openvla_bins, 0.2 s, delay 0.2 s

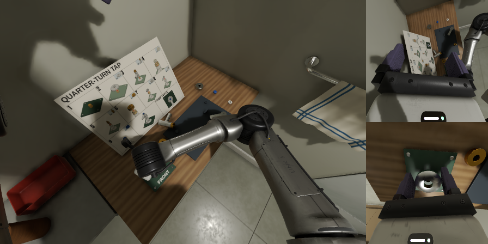R -123 163 503, -19 38 90, 44 -79 43, 59. L -132 -233 191, 50 -12 86, 49 86 -16, 94. Base. Head -4 62. Camera 575, 0 -48 -88

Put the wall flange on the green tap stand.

128 130 132 128 128 128 132 128 128 128 128 128 128 255 128 128 128 128 128
